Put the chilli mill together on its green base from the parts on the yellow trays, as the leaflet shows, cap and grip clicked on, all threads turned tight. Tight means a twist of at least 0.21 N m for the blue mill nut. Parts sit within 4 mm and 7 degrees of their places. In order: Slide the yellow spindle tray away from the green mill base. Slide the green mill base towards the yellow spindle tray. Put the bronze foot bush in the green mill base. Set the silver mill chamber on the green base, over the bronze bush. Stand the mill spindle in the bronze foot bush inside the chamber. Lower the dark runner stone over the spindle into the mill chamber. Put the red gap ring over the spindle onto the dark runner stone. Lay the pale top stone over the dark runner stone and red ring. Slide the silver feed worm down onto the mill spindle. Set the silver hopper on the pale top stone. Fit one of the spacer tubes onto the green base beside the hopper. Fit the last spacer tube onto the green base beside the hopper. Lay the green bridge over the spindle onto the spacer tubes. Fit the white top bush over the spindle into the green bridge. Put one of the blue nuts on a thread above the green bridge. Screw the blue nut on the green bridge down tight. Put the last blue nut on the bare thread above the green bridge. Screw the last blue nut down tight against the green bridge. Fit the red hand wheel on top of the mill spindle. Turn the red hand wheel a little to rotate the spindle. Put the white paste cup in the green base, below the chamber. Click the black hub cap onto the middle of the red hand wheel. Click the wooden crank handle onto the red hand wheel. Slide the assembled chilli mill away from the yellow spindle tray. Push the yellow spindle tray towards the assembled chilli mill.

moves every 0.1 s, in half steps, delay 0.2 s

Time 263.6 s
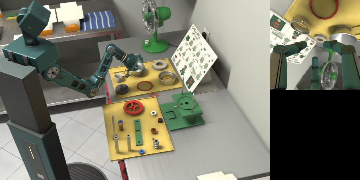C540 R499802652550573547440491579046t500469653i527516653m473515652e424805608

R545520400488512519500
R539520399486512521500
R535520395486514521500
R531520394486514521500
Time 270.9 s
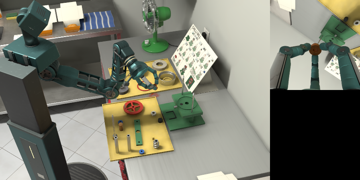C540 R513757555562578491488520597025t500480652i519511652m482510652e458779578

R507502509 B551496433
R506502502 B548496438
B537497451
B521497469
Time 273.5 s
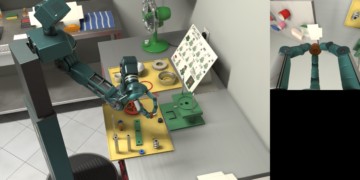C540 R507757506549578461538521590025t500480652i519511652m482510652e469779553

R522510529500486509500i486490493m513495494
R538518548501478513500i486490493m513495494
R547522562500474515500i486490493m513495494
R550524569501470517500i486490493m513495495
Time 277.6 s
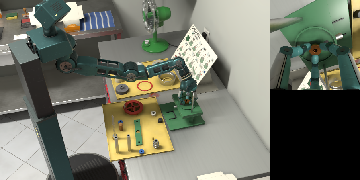C540 R562816591500600498422501562025t500480652i519511652m482510652e483767597

Ri486490493m513496495
Rt501511495i486490492m513496494
R501500502t501511495i486490492m513496494
R500506500t501510496i487491494m511496495
R500506500t500504498i494496497m505498498
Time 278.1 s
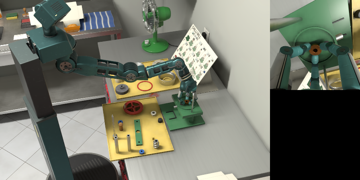C540 R562816591500600498422501562025t500480652i519511652m482510652e483767597

Rt500499500i501500500m500500501
Rm499501500
Rt500499500i502501500m498501500
Rt500498500i502501500m498501500
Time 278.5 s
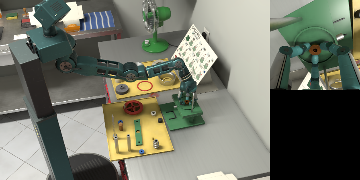C540 R562817591500600498422501562028t500478653i520511652m481511652e483767597

Rt500496500i504502500m496502500
Rt500491499i507504500m492505500
Rt500491499i508505500m491505500
Rt500494500m491505501
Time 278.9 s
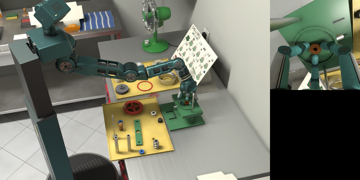C540 R562817591500600498422501562035t500474652i523513652m478513652e483767597

Rt500499500i505503500m493504501
hold
Rt500502500i500500501
Ri497498500m497502501
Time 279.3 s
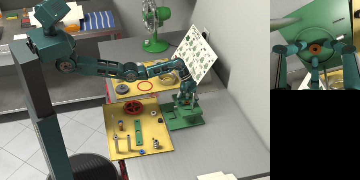C540 R562817591500600498422501562050t500469652i530517652m471517652e483767597

hold
Ri496498500m499501501
Ri498499500m500500501 E512500
Rm500500502 E538500
Rm500500502 E573500
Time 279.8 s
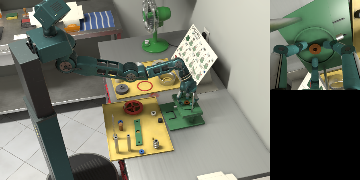C540 R562817591500600498422501562047t500470652i526515652m470517652e483767597

Rm500500501 E605500
Rm500500501 E623500
Rm501500501 E623500
E604500
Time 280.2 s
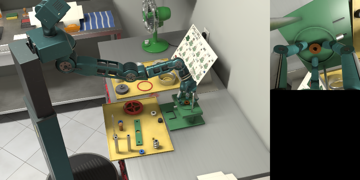C540 R562817591501600499422501562045t500470652i526515652m471517653e483767597

E569500
Rm501500500
hold
hold
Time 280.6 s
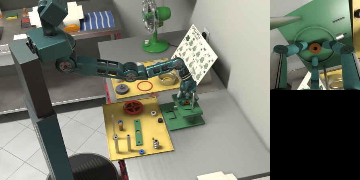C540 R562817591501600499422501562045t500470652i526515652m472516653e483767597

hold
Rm501499499
hold
hold
R501484498
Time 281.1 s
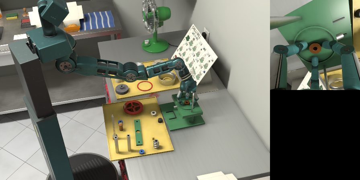C540 R562817591500600499422501562045t500470652i526515652m472516653e483767597

R501460498
R500426500m501499500
R500404500
R500390500
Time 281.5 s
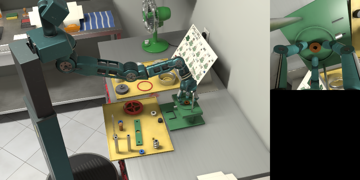C540 R562812591500600498422501562044t500470652i526515652m473515652e484765597

R500386500
R498388499
R500388500
R500394506
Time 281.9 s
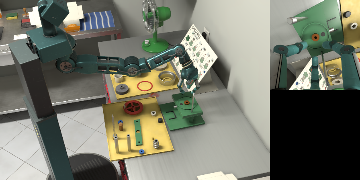C540 R562789591501600498422502562043t500470652i526515652m474515652e486752597

R497400516t500498500i502501500m498501500
R496440541500492500500t500492500i507504500m493504500
R494486565500480500500t500487500i512507500m488507500
R493530584500472500500t500484500i515509500m485509500
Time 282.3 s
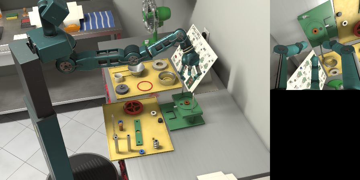C540 R562768593500600498422501562045t500469652i527515652m473515652e487736599

R492550594500470500500t500483500i516509500m484509500
R487560595501470503500t500482500i516509500m484509500
R484558593502470501500t500482500i516509500m484509500
R480558592502472501500t500482500i516509500m484509500
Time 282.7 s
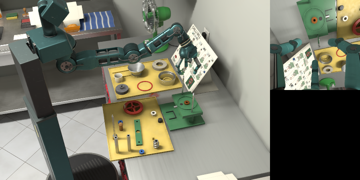C540 R560774610501600498411501546084t500449652i544525653m457525652e485746608

R477560593500472500500t500487500i512507500m488507500
R473560592500472500500t500493500
R471560592502472501500
R470558589502472501500
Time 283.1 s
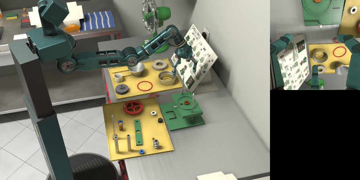C540 R556786629501600498404501527125t500429653i561535653m439535653e481758617

R466558588500472500500
R463560587500470500500
R461560586502470501500
R459558584502472501500
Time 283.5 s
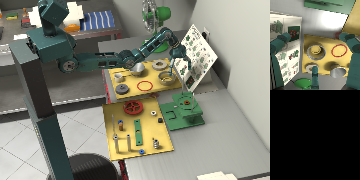C540 R549799648500600499400500507128t500428653i562536653m438536653e475767625

R458558581502472501500
R463558564502478501500
R474558544500484500500
R487556523500492500500
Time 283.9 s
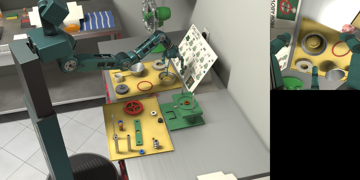C540 R541811665500600500401500486128t500428653i562536653m438536653e469774630

R495550509
R499534502
R500514500
hold
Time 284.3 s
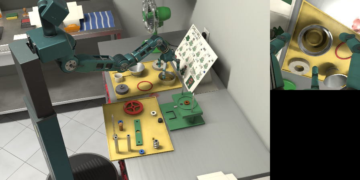C540 R538822669500600499402500481128t500428653i562536653m438536653e467777631

hold
R501514498
R499530497
R499536497
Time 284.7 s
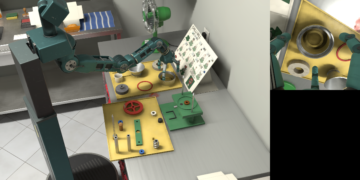C540 R538823669500600500402500481128t500428653i562536653m438536653e467778631

R500534500
R500530500
R500528500
R500516500
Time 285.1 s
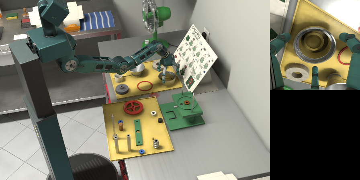C540 R538830669500600500402500481128t500428653i562536653m438536653e466780630

R500506500
hold
Rt500505500i499499500m502499500
Rt500507500i497498500m504498500
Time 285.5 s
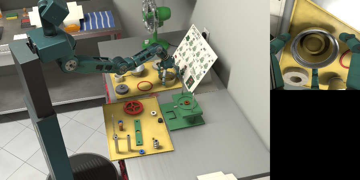C540 R538833669500600500402500481127t500429653i562536653m438536653e466780630

hold
Rt500502500i497498500m504498500
Ri497498500m504498500
Rt500501500i496498500m504498500
Rt500502500m504498500
Rt500503500i496498500m504497500
Rt500503500i496498500m504497500
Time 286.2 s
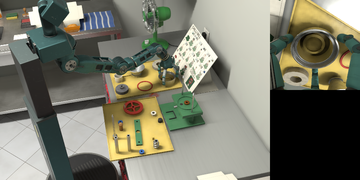C540 R538833669500600500402500481114t500435653i557533653m444532652e466780630

Rt500503500i496498500m500500501
R501500498t500498500i500500499m501499500
Rt500502500i496497500m506496500
Rt500506500i491495500m512493500
Rt500509500i488493500m514492500
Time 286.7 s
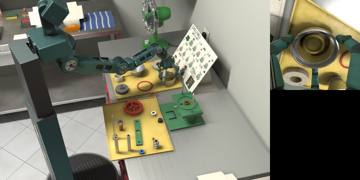C540 R538833669500600500402500481110t500436653i554531652m445532653e466780630

hold
hold
R500476500
R500448500
R502414501
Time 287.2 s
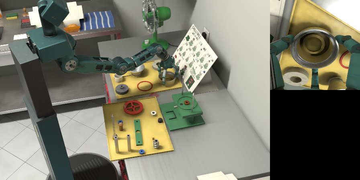C540 R538832669500600499402500481107t500437652i553531652m447531652e466780630

R500394500
R500382500
R498384499
R501384496
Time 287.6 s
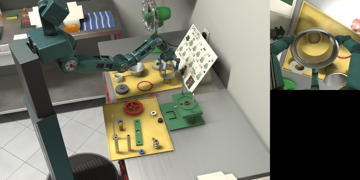C540 R538812669500600500402500481107t500437652i553530652m447531652e468774632

R505388489
R518402470500510500500
R529418446500520500500
R541440423500528500500
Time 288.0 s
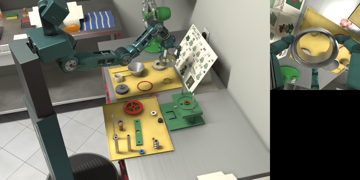C540 R540790666501600500401501483107t500437652i553530652m447531652e472763633

R546456407499532502500
R546466399499534502500
R542466398500534500500
R538466397501532498500
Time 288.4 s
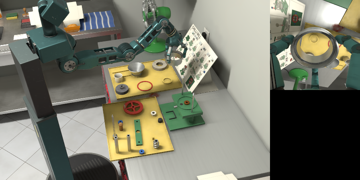C540 R549780649499600500400499505107t500437652i553530652m447531652e479753625

R535466396498532499500
R531466394498534499500
R526466395498534499500
R523466394500532500500
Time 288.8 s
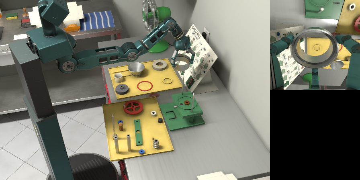C540 R556773627500600500404500529107t500437652i553530652m447531652e484746615

R521466393500532500500
R514468393499534497500
R511476397499534497500
R506504412498528499500
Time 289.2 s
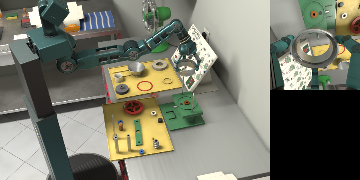C540 R561767605500600500414500550107t500437652i553530652m447531652e486737604

R504534432500520500500
R501570463
R502592486
R500604500
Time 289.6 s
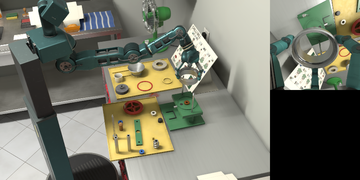C540 R562773590500600500422500563107t500437652i553531652m447531652e487741597

R499602502
R497602501
R498598499
R498582499
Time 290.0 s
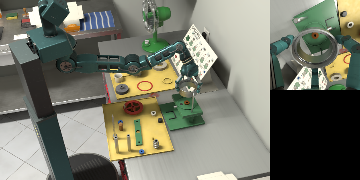C540 R562794591500600500422500563107t500437652i553530652m447531652e486758596

R500560500
R499532502
hold
hold
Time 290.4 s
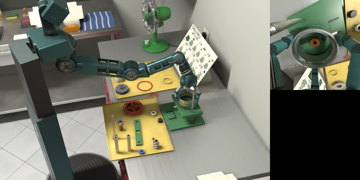C540 R562808591500600500422500563107t500437652i553531652m447531652e484765596

hold
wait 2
R500506500
R499512502
R497516501
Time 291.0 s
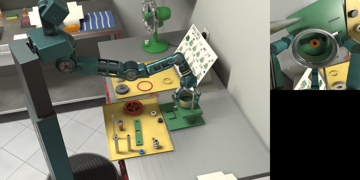C540 R562808591500600500422500563107t500437652i553531652m447531652e484765596

R498514499
R500508500
R500502500
hold
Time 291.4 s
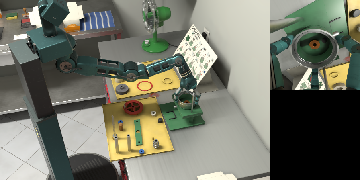C540 R562811591500600500422500563107t500437652i553531652m447531652e483766596

hold
Rt500504500i495497500m506496500
Rt500501500i500500501m500500501
Rt500499500i501500500m499500500
Rt500498500i501501500m499501500
Rt500498500i502501500m499501500
Rt500497500i502501500m498501500
Rt500494500i507504500m494503500
Ri506503500m495503500
Rt500497500
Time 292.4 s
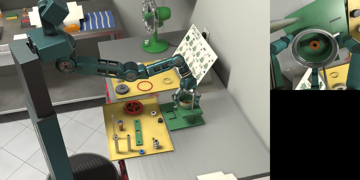C540 R562811591500600500422500563114t500434652i556532652m444533653e483766596

hold
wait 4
R500498500
R500490500e500490500
R500480500e500478500
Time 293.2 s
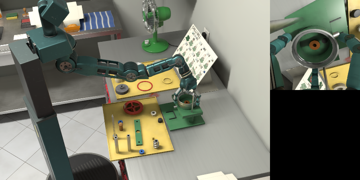C540 R562811591500600500422500563124t500430652i561535653m439535653e483766596

R500468500e500466500
R498458499e500460500
R498448499e500454500
R500442500e502448501
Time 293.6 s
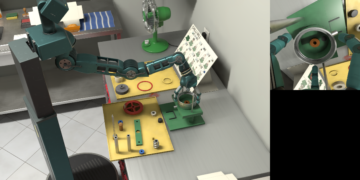C540 R562805591500600500422500563124t500430652i561535653m439535653e483760596

R500448500e502450501
R500450500e500452500
R500454500e500454500
R500456500e500456500
